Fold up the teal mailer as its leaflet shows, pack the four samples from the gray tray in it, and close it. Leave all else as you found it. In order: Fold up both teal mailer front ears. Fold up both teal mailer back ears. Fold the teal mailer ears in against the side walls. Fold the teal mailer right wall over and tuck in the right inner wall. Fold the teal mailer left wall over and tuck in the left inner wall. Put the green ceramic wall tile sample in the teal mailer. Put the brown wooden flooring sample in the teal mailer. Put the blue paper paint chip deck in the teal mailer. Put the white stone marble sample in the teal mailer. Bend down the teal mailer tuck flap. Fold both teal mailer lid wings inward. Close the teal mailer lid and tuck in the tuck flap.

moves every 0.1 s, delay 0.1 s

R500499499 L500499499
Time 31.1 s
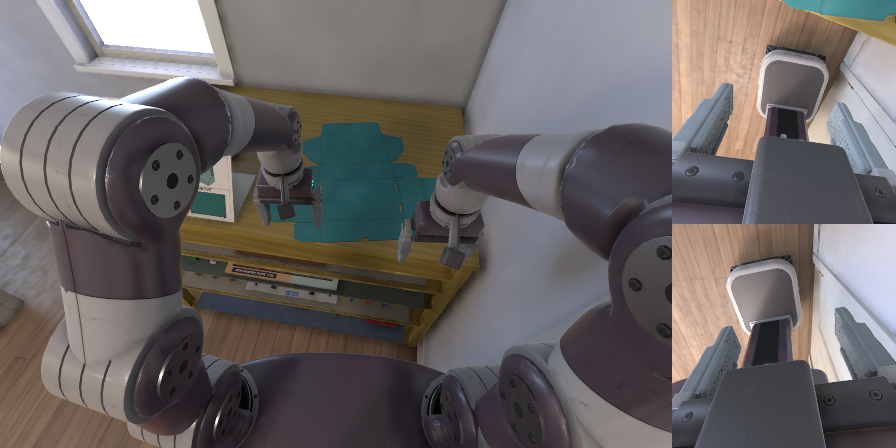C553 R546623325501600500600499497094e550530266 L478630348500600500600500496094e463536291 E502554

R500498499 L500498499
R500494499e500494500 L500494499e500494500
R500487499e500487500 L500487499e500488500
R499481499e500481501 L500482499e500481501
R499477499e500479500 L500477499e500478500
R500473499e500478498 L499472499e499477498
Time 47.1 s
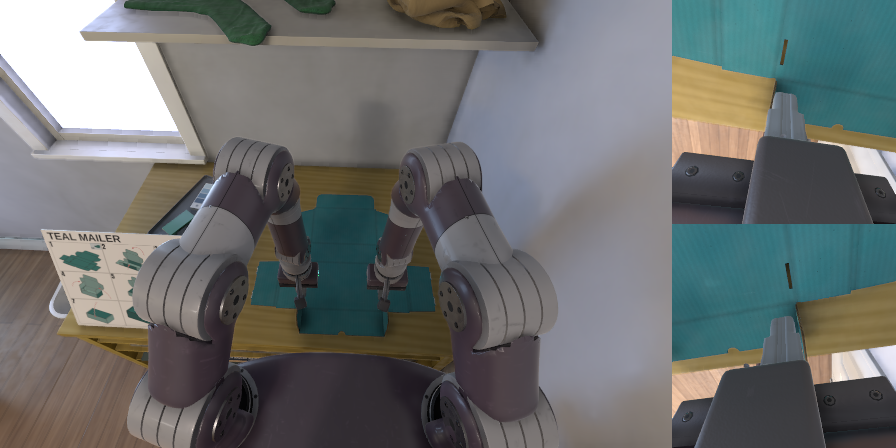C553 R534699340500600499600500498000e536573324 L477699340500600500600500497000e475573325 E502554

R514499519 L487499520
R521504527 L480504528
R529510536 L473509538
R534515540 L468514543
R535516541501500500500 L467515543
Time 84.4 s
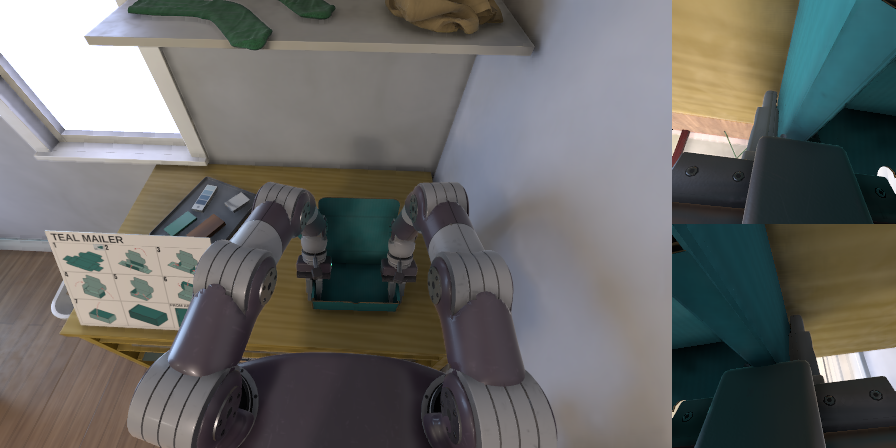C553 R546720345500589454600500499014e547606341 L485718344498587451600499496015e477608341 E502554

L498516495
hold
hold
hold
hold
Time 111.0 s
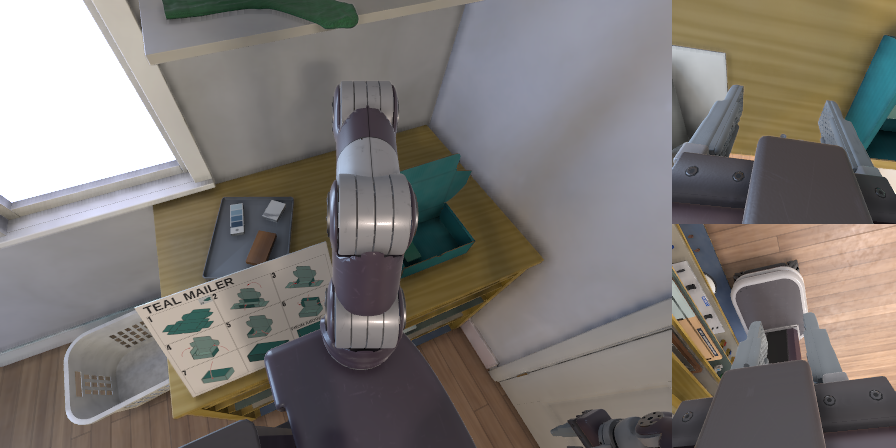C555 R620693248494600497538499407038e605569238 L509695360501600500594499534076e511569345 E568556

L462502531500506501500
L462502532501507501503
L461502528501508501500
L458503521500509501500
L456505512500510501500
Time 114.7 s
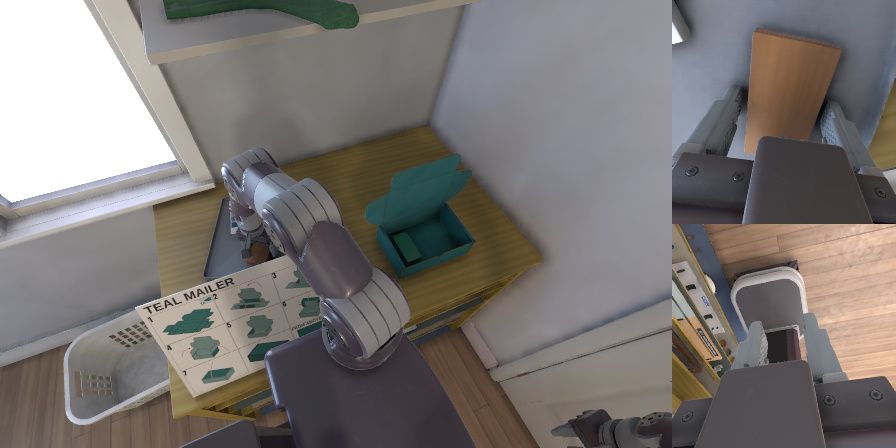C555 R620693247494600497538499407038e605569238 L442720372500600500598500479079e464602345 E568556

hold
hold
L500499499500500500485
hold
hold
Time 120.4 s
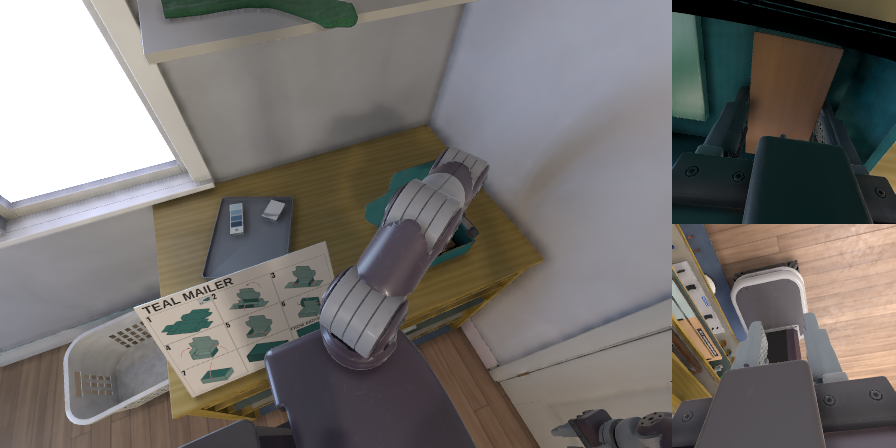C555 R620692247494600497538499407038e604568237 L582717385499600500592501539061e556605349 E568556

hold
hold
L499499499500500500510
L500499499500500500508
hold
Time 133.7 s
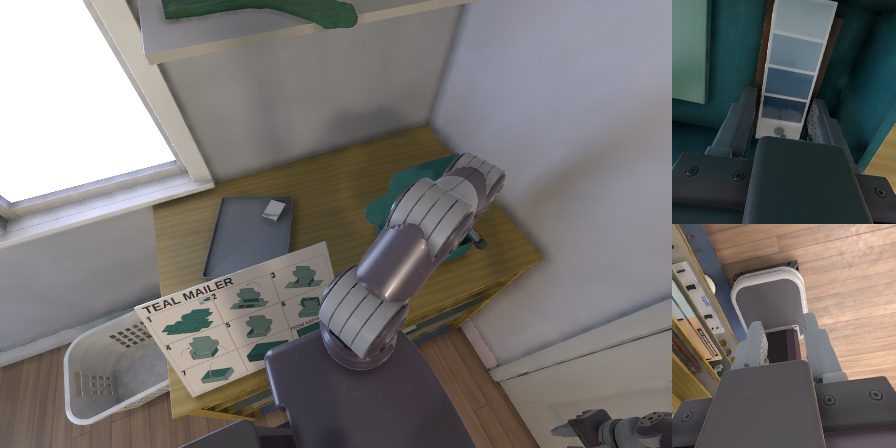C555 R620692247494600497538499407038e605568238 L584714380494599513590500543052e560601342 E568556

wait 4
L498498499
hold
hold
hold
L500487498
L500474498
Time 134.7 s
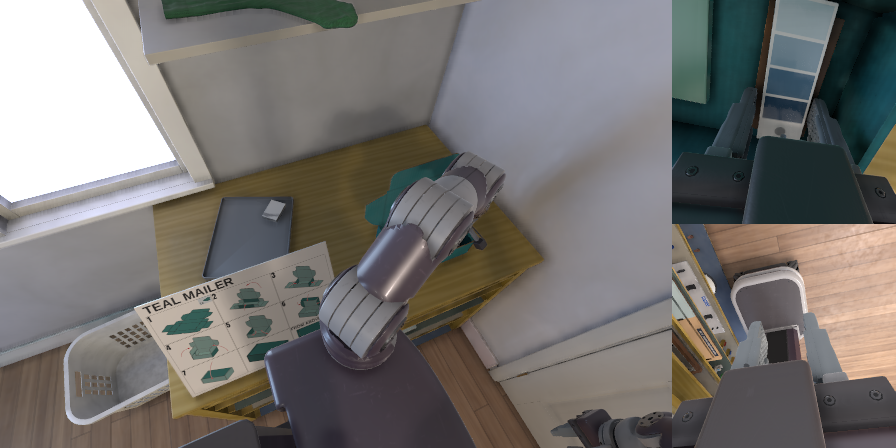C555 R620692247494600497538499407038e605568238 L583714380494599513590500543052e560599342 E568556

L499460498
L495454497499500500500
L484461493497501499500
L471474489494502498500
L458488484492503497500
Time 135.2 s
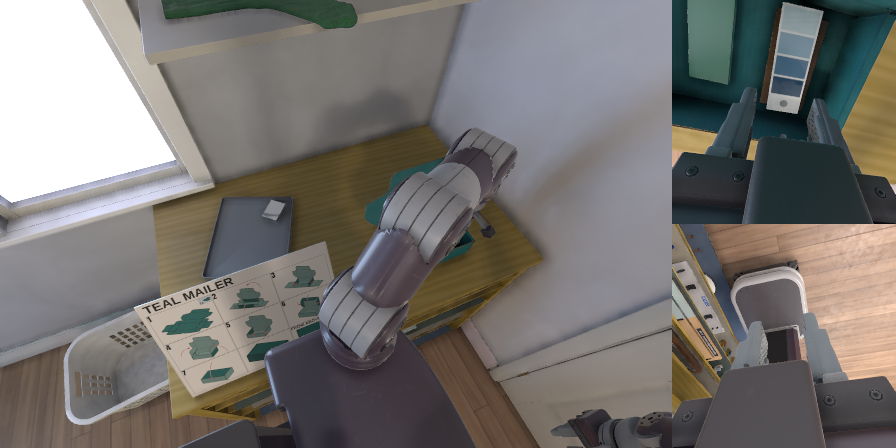C555 R619692248494600497538499407038e605568238 L579696379496599511591500542052e553582340 E568556

L450496481492504497500
L446500478493503498500
L446500477496501499505
L445500476
L445500476499500501509
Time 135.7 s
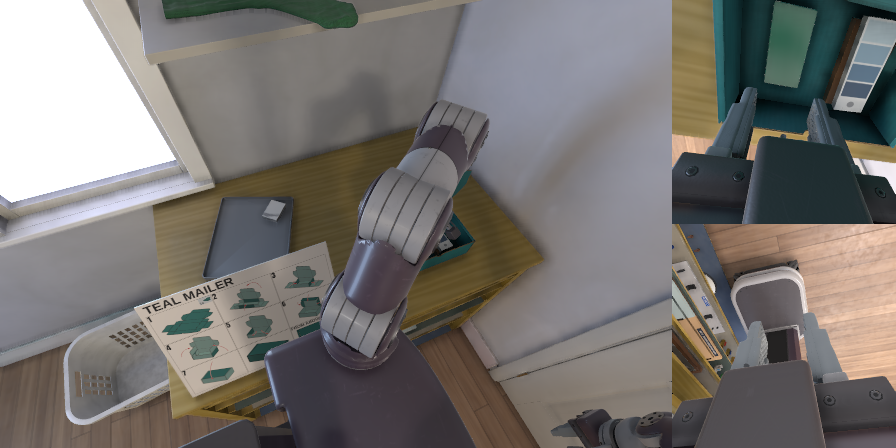C555 R620692247494600497538499407038e605568238 L557694369501600501592499538052e541574341 E568556

L445500476
L446499478500500501504
L447499482
L449500487500501501504
L452500495500502501500
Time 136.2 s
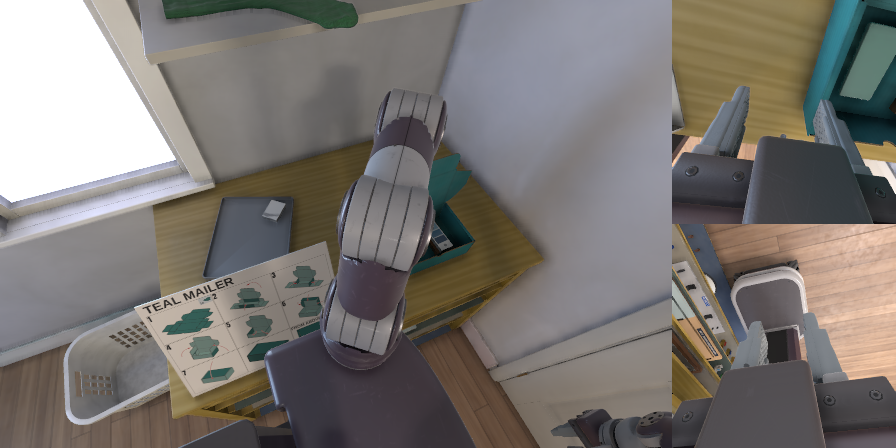C555 R620692248494600497538499407038e605568238 L530694358501600500592499538065e525569340 E568556

L454500504500503501503
L457500516500505501500
L460501525500506501500
L463501535500507501500
L465501541500507501500
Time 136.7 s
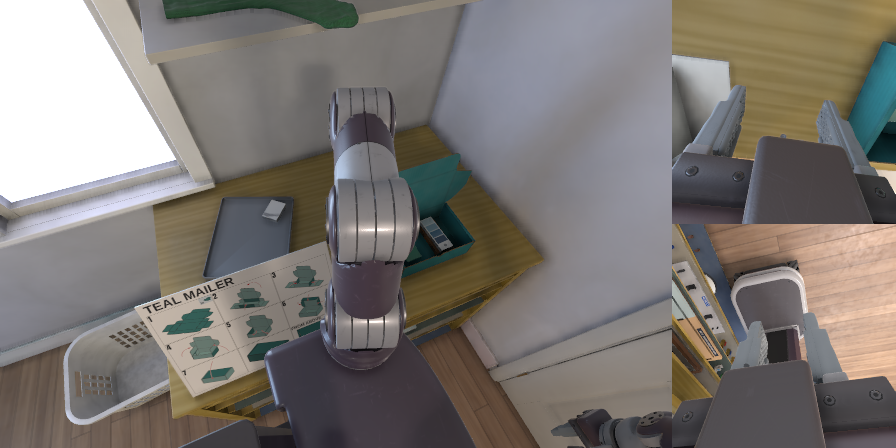C555 R620692248494600497538499407038e605568238 L508694363501600500595499532072e509570343 E568556

L464501543500508501500
L462502541501510501500
L459504537502512501500
L456505534502513500500
L454506531502513500500
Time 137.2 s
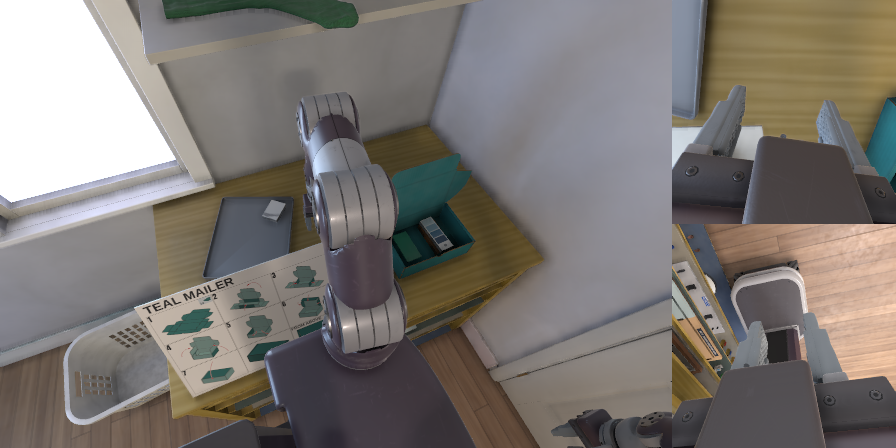C555 R620692247494600497538499407038e606568238 L489696383500600500599500515072e497578350 E568556

L451507528503515501500
L449508524503516501500
L447509521503517501500
L447509519503517501500
L449509518503516501500
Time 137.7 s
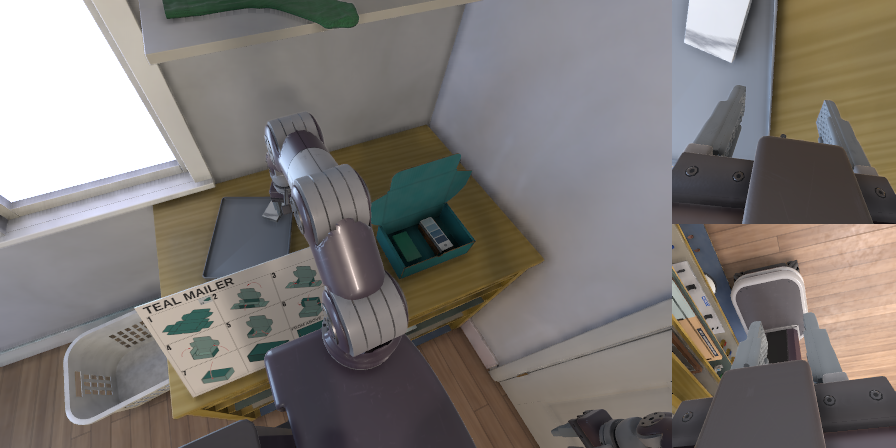C555 R620692247494600497538499407038e606568238 L464701397502600503599499488072e482590353 E568556

L458507515503513500500
L469505511502510500500
L482502506501506501500
hold
L499499500501500501500
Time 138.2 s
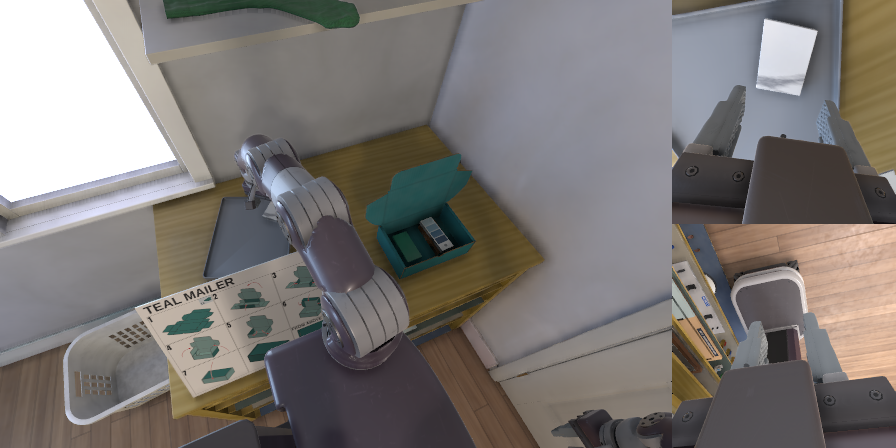C555 R620692247494600497538499407038e606568238 L445704404503600506595499467072e472604353 E568556

hold
L500501500
L502508505
L504516510
L505522513
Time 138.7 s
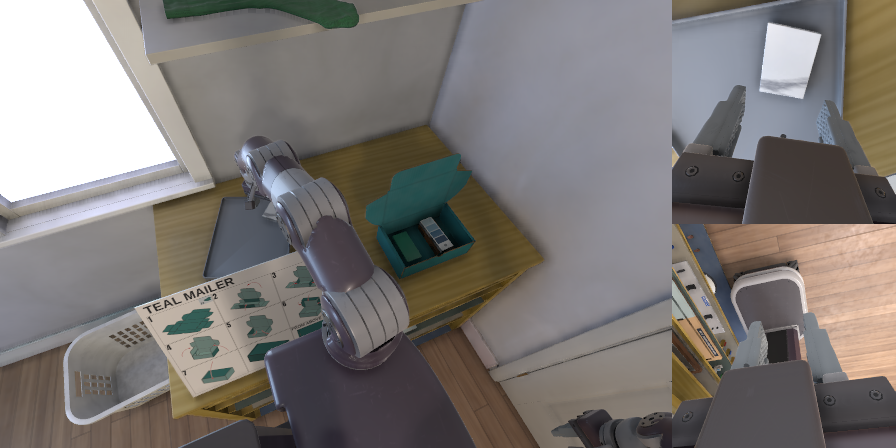C555 R620692247494600497538499407038e606568238 L445706405503600506595500468072e473606354 E568556

L504524512500501500500
L503523507
L501519502
L500512500
L500505499
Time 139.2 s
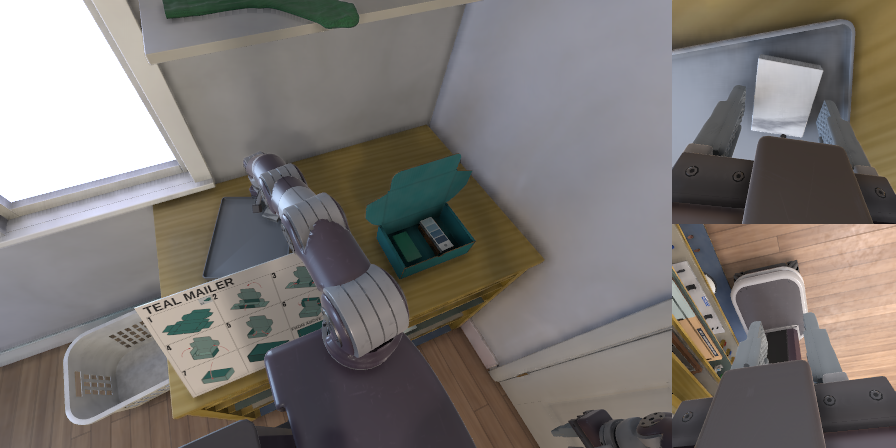C555 R620692247494600497538499407038e606568237 L447718410503600506594499467072e474623355 E568556

L500501499
hold
hold
L500499499501500500486
hold
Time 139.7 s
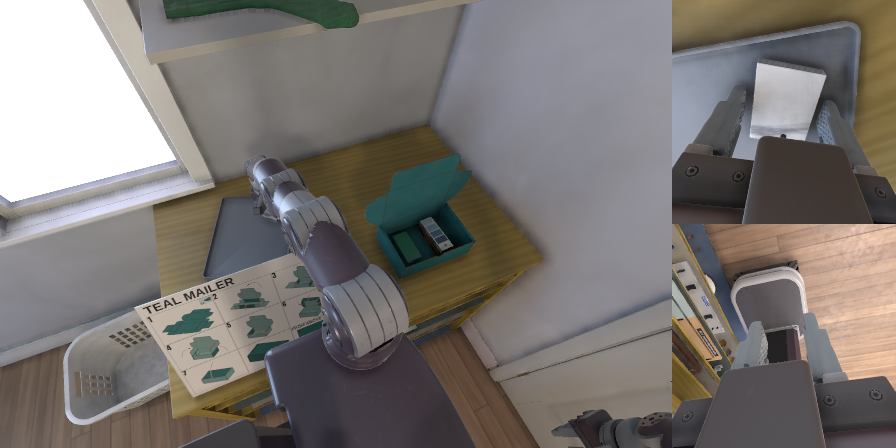C555 R620692247494600497538499407038e606568238 L447719410503600506594500467072e474625355 E568556

hold
hold
L500498499500500500485
hold
L500497499
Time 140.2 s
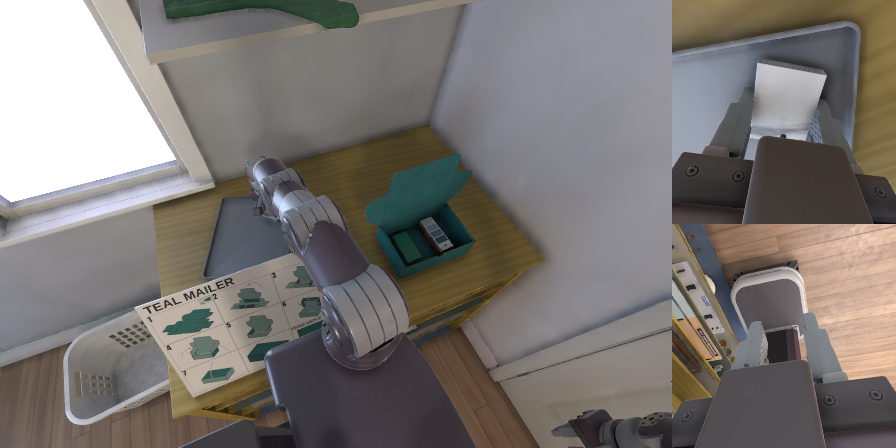C555 R620692247494600497538499407038e606568238 L447719410503600507594500467055e474625355 E568556

L500491498
L500484498500500500490
L500480499
L500480498
L500487498
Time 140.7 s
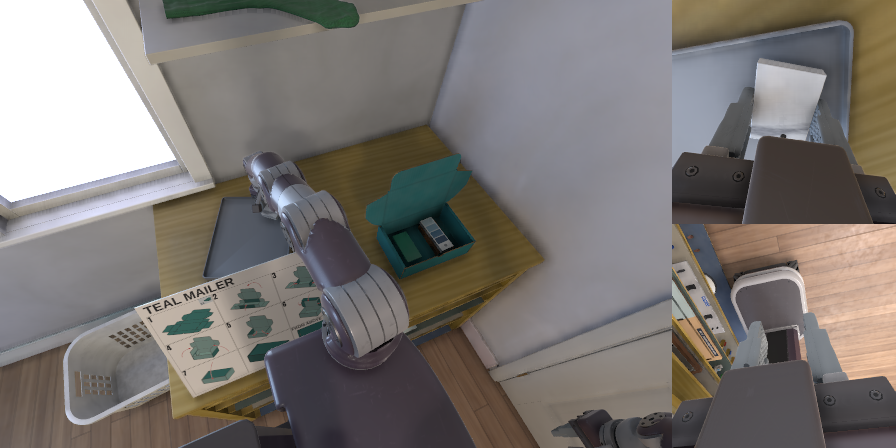C555 R620692247494600497538499407038e606568238 L447714410502600507594500467055e474617356 E568556

hold
hold
hold
hold
hold
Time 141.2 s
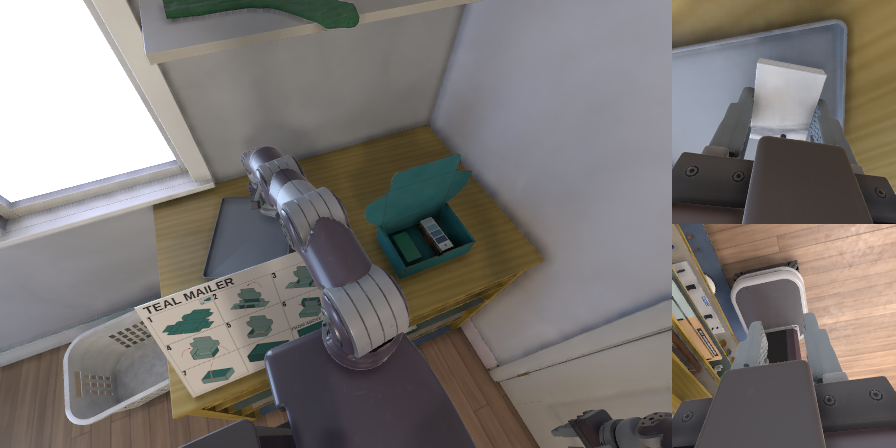C555 R620692247494600497538499407038e606568238 L447712410503600506594500467055e474616356 E568556

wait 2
Re499500502 L501487498e500485502
L504477497500499500500
L517474490500494500500
L532479481498489500500
L542483476497486500500
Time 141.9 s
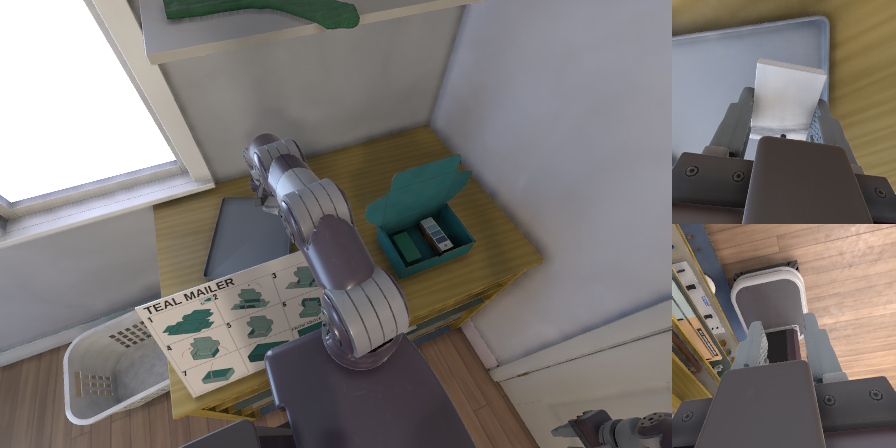C555 R620693247494600497538499407038e606569237 L451705407502600507596500472055e475606356 E568556

L546486474497484500500
L547489473497484500500
L547489472498484499500
L546490470498485499500
L545491468498485499500
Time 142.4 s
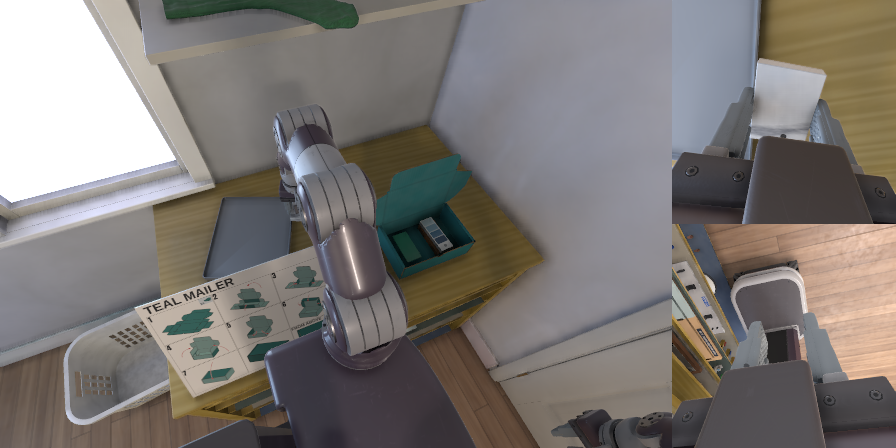C555 R620693247494600497538499407038e606569238 L475699395500600503600500500055e487586354 E568556

L542492465498487499500
L540493462498488499500
L537494460498489499500
L535496457499490499500
L532497455499491500500
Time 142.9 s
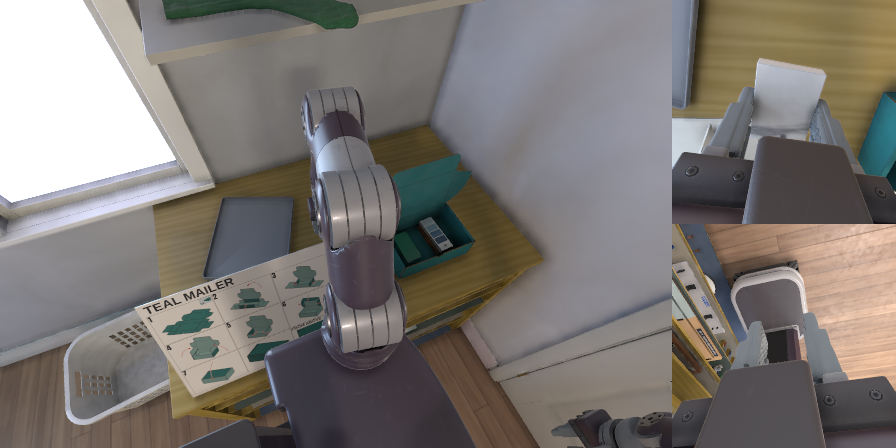C555 R620693247494600497538499407038e606569238 L498695374500600501597500524055e502573348 E568556

L531497455499492500500
L532497459499493499500
L532497467500494499500
L535498477500495499500
L538498487499496499500
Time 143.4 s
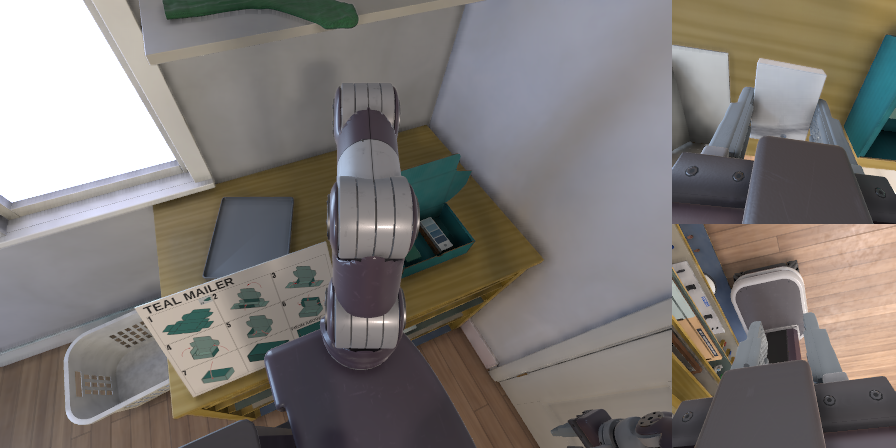C555 R620693248494600497538499407038e605569238 L513694357500600501594500535055e511568343 E568556

L542498500
L544498511500499500500
L546497520
L548497524501499500500
L550498525502498500500
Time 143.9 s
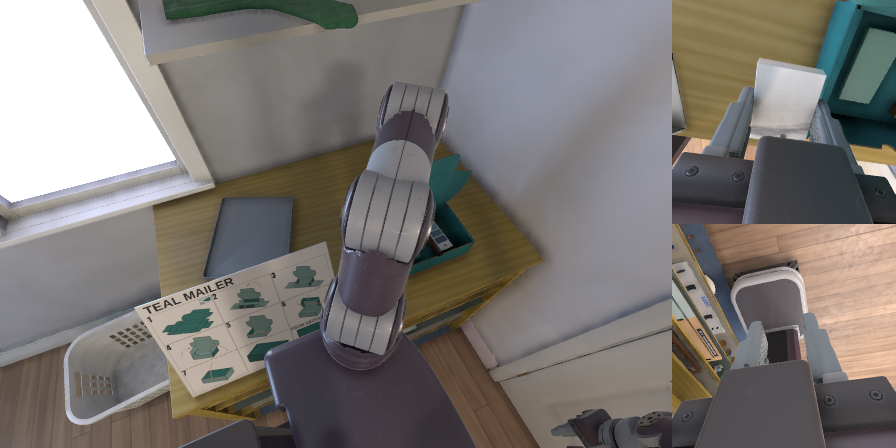C555 R620693248494600497538499407038e605569238 L534694362499600500593501538055e528569343 E568556

L549499524503498500500
L545502521504497500500
L538509518505497501500
L525523512
L512535507502499500500
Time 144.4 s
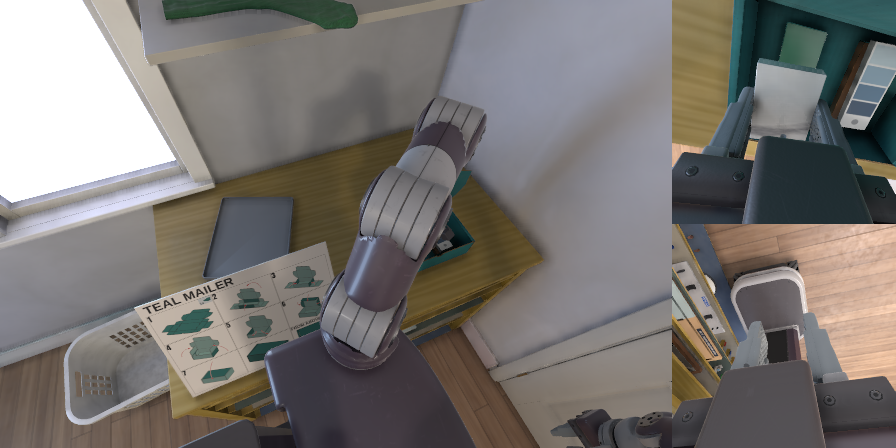C555 R620693247494600497538499407038e605569238 L556697373496600505591501542055e542575343 E568556

L503540504
L500538503
L499528501
L499518500
L499508499
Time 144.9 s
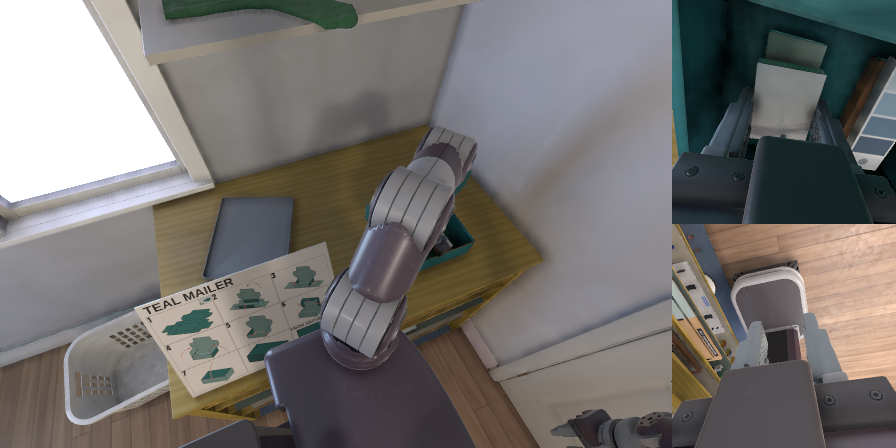C555 R620693247494600497538499407038e605569238 L558716375497600506590500543055e547593348 E568556

hold
L500499499
L500499499500500500510
L500499499500500500509
hold
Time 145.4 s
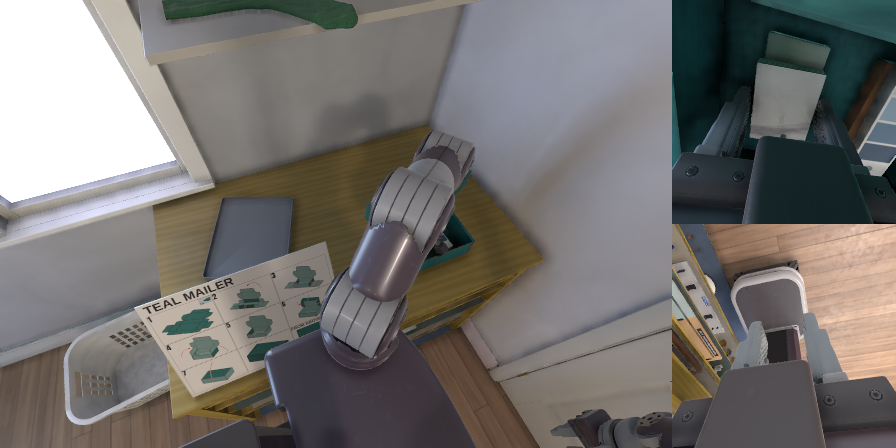C555 R620693247494600497538499407038e605569238 L558717375497600506590500543065e547594348 E568556

hold
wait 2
L499487499
L499474499
L500459499
L500451496500501500500
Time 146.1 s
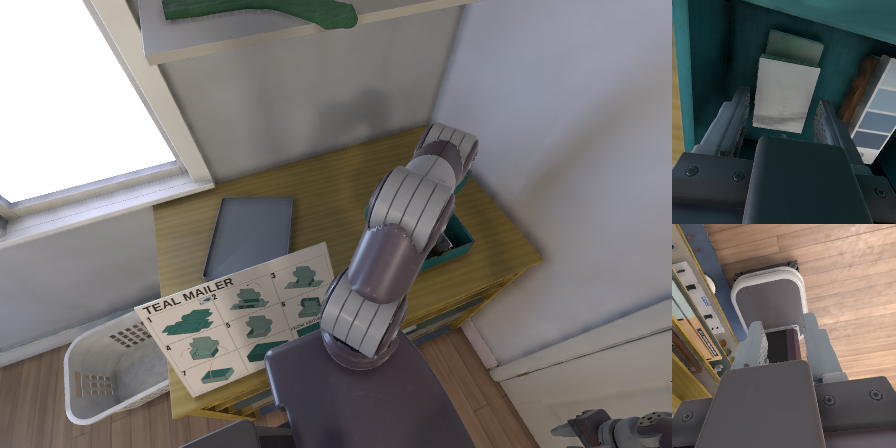C555 R620693247494600497538499407038e605569238 L558707375497600506590500543064e546586346 E568556

L503450489499505500500
L507456479497510499496
L513463467496516499500
L518468457496521499492
L521471453497524499500
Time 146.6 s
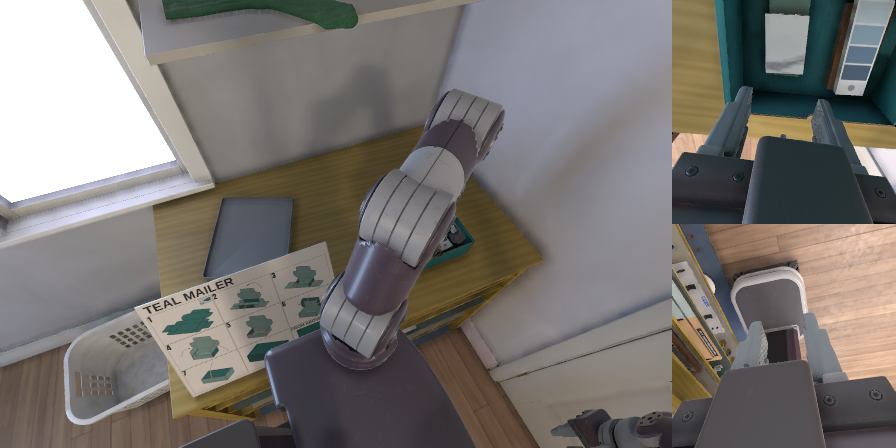C555 R620693247494600497538499407038e605569238 L562688365499600504596500527052e545569338 E568556

L523472453498525499493
L524471453500526499500
L524471455501526498493
L525471455502526498500
L525471456502525498493
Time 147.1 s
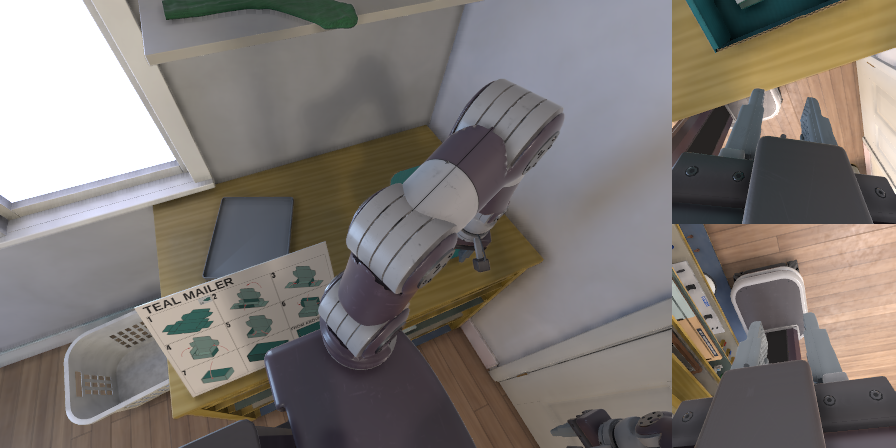C555 R620693248494600497538499407038e605569238 L575673343503600504598498482038e547555320 E568556

L525470456502525498500
L525471455502525498493
L525471455502526498500
L526471455502526498493
L525471455502526498500
